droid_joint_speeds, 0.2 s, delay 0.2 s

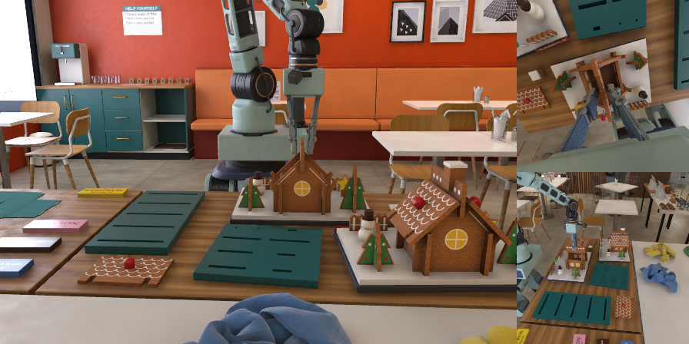R joints -134 -16 -103 127 -20 52 44, 348 137 177, -1 -1 -100, -2 -100 1, 25. Torso joints 352. Base. Camera 1453 90 382, -97 -5 -24, -5 100 -1

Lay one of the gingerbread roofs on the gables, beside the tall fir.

[0.44, 0.20, 0.39, -0.13, 0.28, 0.22, -0.25, 0.82, 0.000, 0.000, 0.000, 0.00]
